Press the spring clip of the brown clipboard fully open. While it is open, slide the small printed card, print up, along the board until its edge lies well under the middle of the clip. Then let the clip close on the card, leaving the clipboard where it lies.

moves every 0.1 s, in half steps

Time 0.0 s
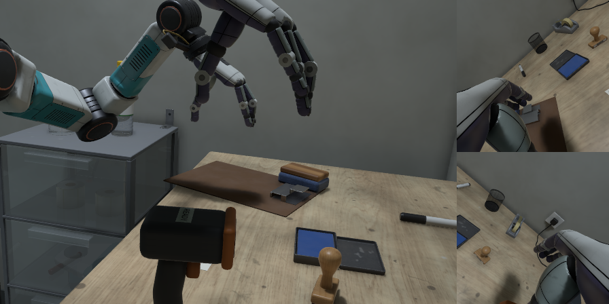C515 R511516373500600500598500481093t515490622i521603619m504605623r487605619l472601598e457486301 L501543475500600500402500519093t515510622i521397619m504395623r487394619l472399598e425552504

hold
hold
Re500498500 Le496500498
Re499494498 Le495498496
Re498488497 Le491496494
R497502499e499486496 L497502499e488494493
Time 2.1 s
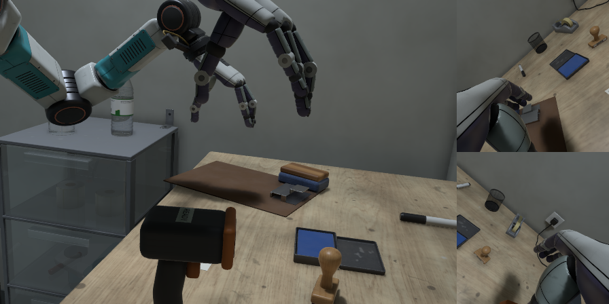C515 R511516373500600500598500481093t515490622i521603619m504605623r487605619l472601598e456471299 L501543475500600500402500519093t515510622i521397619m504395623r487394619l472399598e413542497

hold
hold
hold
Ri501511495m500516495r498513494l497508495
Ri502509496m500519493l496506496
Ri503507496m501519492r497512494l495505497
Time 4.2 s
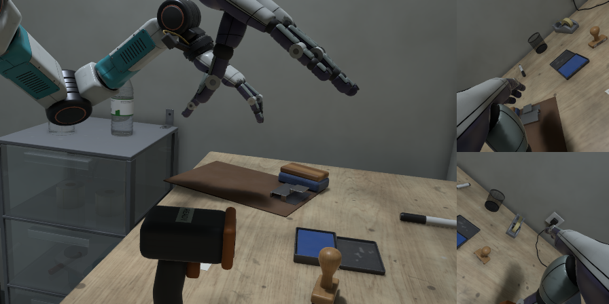C515 R511516373500600500598500481093t515490622i527640592m504650597r482642593l462621581e457471299 L501543475500600500402500519093t516532612i521373604m504373609r487377609l470388591e414542497

Lt499508491i500494493r500487488
Lt499503495m500497496
Ll499496495
R495500503500498500500 L496500498499500498500t500499500i500504503m500502502r500504503l501502503
R479506522501492504500 L481512493498500489500t500495503i500507506m500507506r500507506l502505507
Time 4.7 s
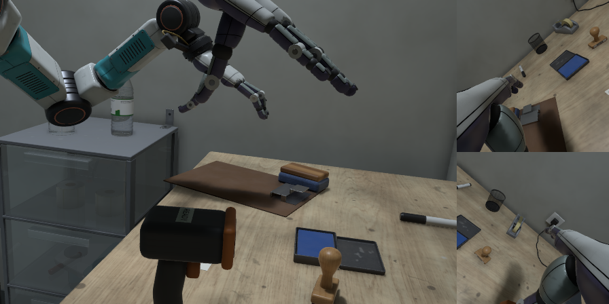C515 R510516373500600500598500482093t515490622i527640592m504650597r482642593l462621581e457471299 L501543474502600500402502519093t515536606i521372601m504370605r487370602l469378580e413542497

R460512544501484509500 L463524489495502479500t500492505i500510508m500510508r500510509l503508510
R446516563501478512500 L449534486493502471500t500492508i500511509m500511509r500511509l503509509
R440518572502474513500 L444538485493502468500t500488508i500511508m500511508r500511508l502509509
R437520574501472516500e515504540 L441540484494502466500t500489507i500511508m500511508r500511508l501510508
R437522574501472516500 L443540483492502467500t500489505i500511507m500511507r500511507l500510508
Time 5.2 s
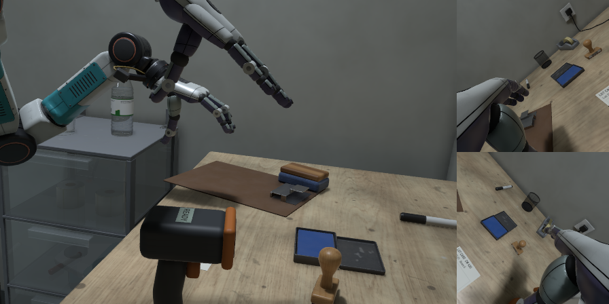C515 R496521389488599499599512502093t515490622i527640592m504650597r482642593l462621581e460473307 L489552470527596494406528520093t515523615i521387613m504386617r487385614l472391593e389562479

R437528574500474514500 L449536486494502473500i500511506m500511505r500511506l500509506
R441540569499476513500 L462528490495502479500t500495502i500510505m500511504r500511503l500508505
R449556561498480511500 L481516493497502488500t500496502i500510504m500511502r500511501l500508504
R459572550498486508500 Lt500494503i500509503m500509501r500511500l500506503
R468586539500490507500 L500500500500500500500t500492502i500507502m500509500r500510500l500506503
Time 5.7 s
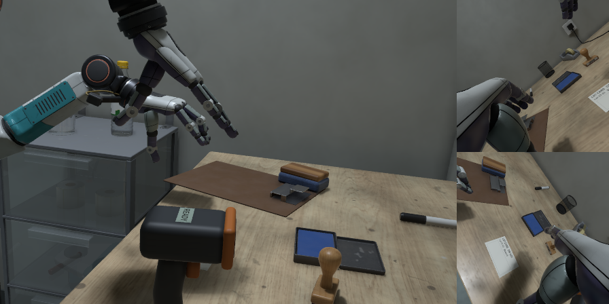C515 R480537408477597494594524523093t515490622i527640592m504650597r482642593l462621581e464480320 L482558468543590490412544520092t515511622i521404621m504404623r488405619l472405602e373567463

R476594528501494504500e508548523 Lt500490501i500507502m500510500r500510500l500501501
R482598517e506546523 Lt500490500i500509501m500511500r500511500l500502501
R487598513e504570517 Lt500491500i500510501m500511500r500511500l501504501
R489598512e498606508 Lt500491500i500511501m500511500r500511500l501507503
R488596511e488626508 Lt500490500i500511500m500511500r500511500l500509503
